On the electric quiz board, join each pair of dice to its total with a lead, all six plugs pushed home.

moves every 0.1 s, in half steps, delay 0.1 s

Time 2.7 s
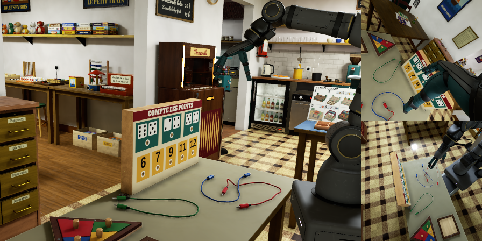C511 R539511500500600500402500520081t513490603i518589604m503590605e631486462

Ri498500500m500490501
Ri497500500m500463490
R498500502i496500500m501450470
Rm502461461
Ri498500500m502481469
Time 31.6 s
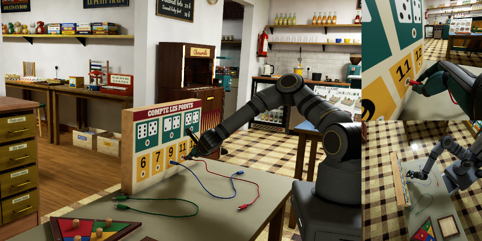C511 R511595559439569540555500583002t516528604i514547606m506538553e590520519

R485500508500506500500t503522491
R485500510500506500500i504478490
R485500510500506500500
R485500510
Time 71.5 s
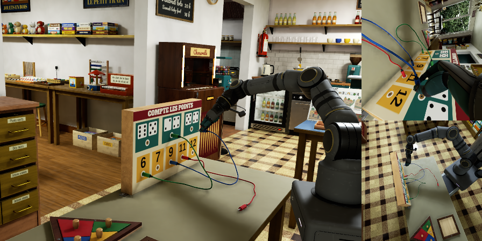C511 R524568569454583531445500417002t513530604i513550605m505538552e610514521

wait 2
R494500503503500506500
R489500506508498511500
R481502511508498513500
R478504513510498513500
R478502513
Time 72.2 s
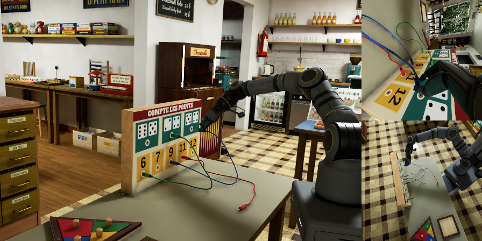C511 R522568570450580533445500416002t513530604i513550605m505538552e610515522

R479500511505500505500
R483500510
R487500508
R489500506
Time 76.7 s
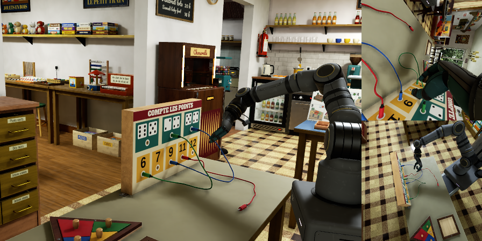C511 R532573538430572505499506400015t512520604i513559606m505536562e623511519

R544544370506442497500e553546519
R544544372506442497500e546556522
R542542373503444493500e536558523
R543544375501444492500e517550522
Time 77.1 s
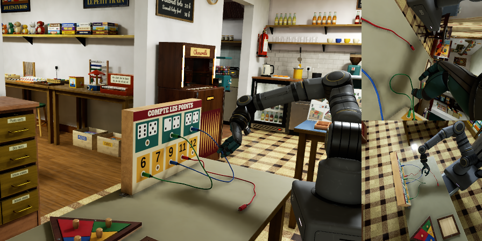C511 R539580518432573487528509404015t512520604i513559606m505536562e631518521

R540544373501444490500e499534518
R540546373498444488500e487536520
R539550375496444488500e475536522
R537556379496446486500
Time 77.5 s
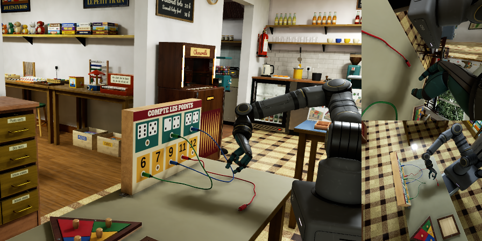C511 R547588497444576467557506418015t512520604i513559606m505536562e630524524

R532562400494450489500
R525566422494456489500
R515556451495470493500
R506542475497482494500
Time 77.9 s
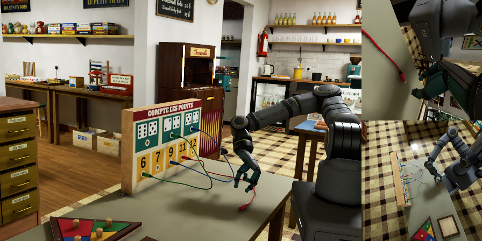C511 R551596485456578455573501431015t512520604i513559606m505536562e623529528

R503524490
hold
hold
hold
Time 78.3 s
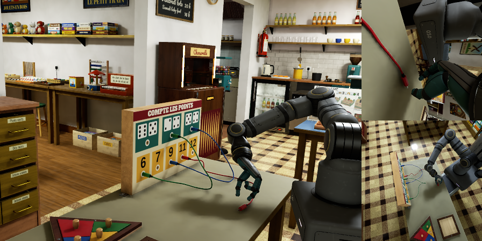C511 R551599484459578453575500434015t512520604i513559606m505536562e621530528

hold
R501518504e501522506
R501536506500498500500e504542512
R501550506e498548512
R501552506e497544510
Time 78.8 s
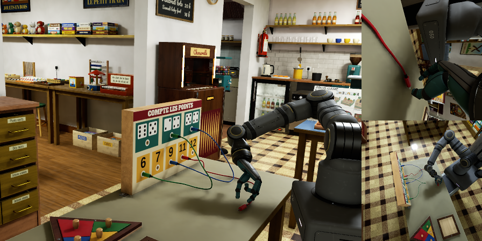C511 R552603484459578452575500434015t512520604i513559606m505536562e621535529

R500538502e493524505
R500522502e496512503
Re496502501
Rt500502500i500496500
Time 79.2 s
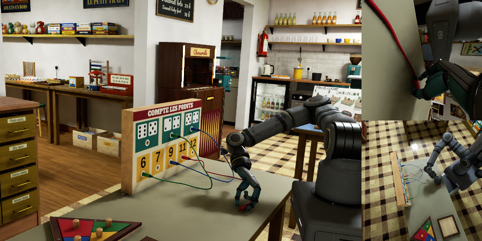C511 R552608485459578452576500435015t512520604i513559606m505536562e620538530

Rt500505500i500494500
Ri500493500
Rt500504500i500493499
Rt500504500i501493500
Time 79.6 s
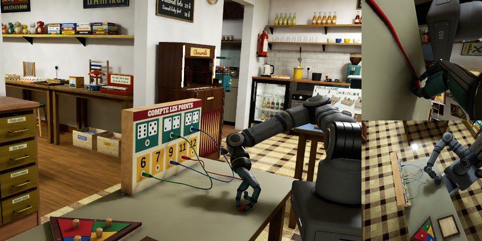C511 R552608485459578452576500435007t513524604i513553606m505536562e620538530

Rt500504500i501494500
Rt500504500i501495500
Rt500501500i500496499
Rt501506498i501492497m500500499
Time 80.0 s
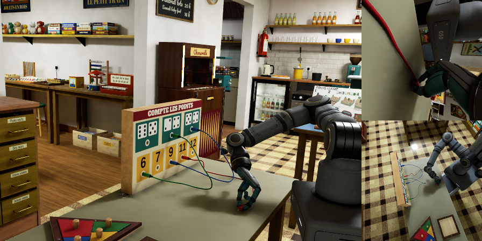C511 R552608485459578452576500435004t512526605i513549606m505536562e620537530

Rt501511496i502487495m500500497
Rt502514495i503487494
Rt502515495i503487495m500500497
Ri502487495m500500497
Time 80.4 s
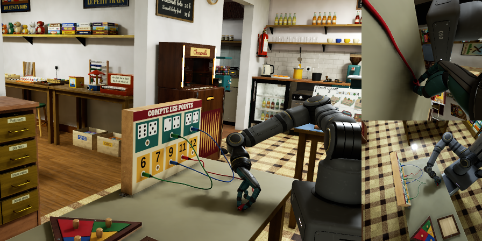C511 R552607484459578452576500435002t513527604i515547605m505536559e620537530

R500502500
Rm500500497
hold
hold
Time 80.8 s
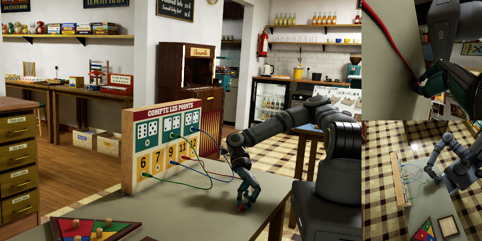C511 R552608485459578452576500435002t512527604i513547605m505537556e620538530

R498492500t502513496m500500498
R498480500
R500452498502510500500
R500426498502522500500m500501498
R498404500502536500500
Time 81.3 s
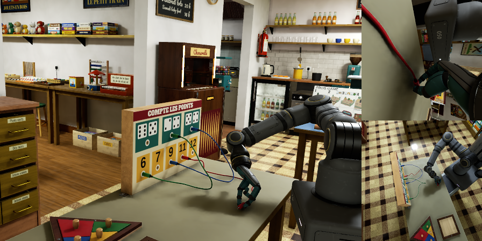C511 R552603485457578454573500432002t512527604i513547605m505537554e622534529

R492394501502544498500
R479392507500550498500
R463396511499552496500
R442410520500552498500
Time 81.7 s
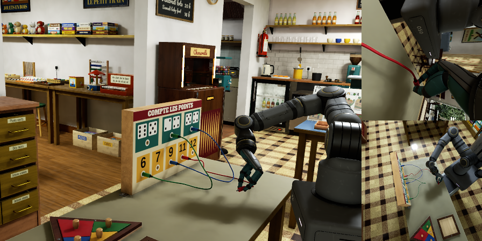C511 R550589485450579465558501419002t512527604i513547605m505538553e631526525

R427424527499552496500
R412442533500552498500
R402458536500554498500
R396472537500554498500
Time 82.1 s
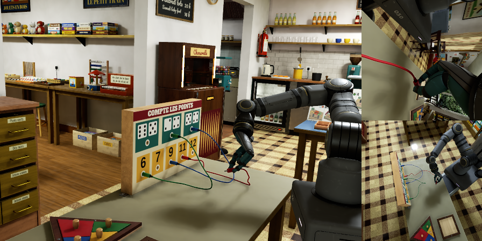C511 R539578490444580480534500406002t512527604i513547605m505538553e629520523

R395480539500554498500
R392484538502554498500
R392484538502554498500
R390482534502554498500
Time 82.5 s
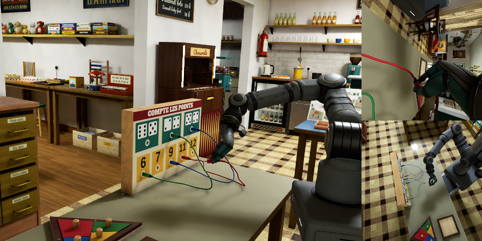C511 R524574496442581496507500400002t512527604i513547605m505538553e621517522

R389482532500554498500
R389478528500554498500
R388478524500554498500
R388478524500554498500
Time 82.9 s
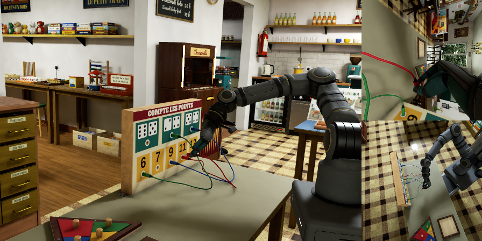C511 R507572501444582511480500402002t512527604i513547605m505538553e611512520

R389478526500554498500t503514496
R399482529500550498500
R413486531500544498500
R437492527500530500500
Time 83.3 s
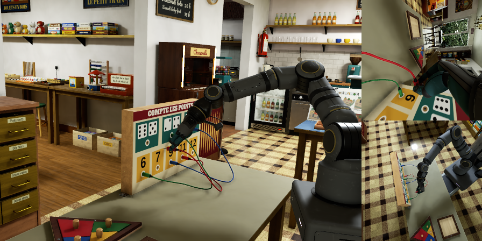C511 R491569505451583525454500411002t513528604i513547605m505538553e598507514

R460496520
hold
hold
R496500503502502500500
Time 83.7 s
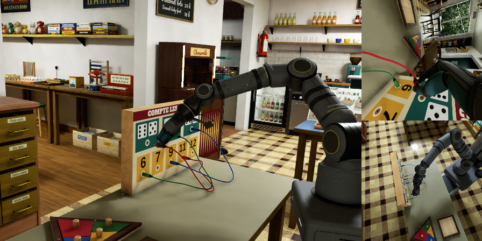C511 R485568508453583530446500416002t514528604i513547606m505538553e594507512

hold
hold
hold
R494500503503498506500
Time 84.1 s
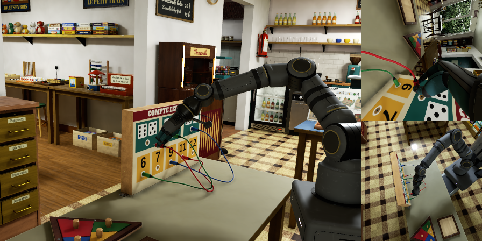C511 R485568508454583531445500416002t514528604i513547606m505538553e594507512

R489500506505496509500
R483500510508494513500
R480502513508494511500
R480502513505496509500
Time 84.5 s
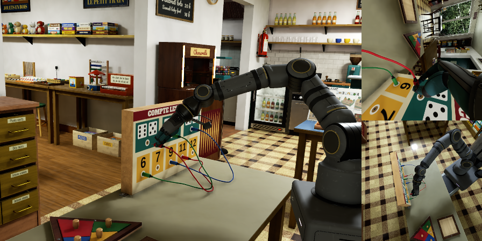C511 R483568509449580532447500415002t514528604i513547606m505538553e594509513

R481500511
R485500508
R487500508t500513496
R489500508
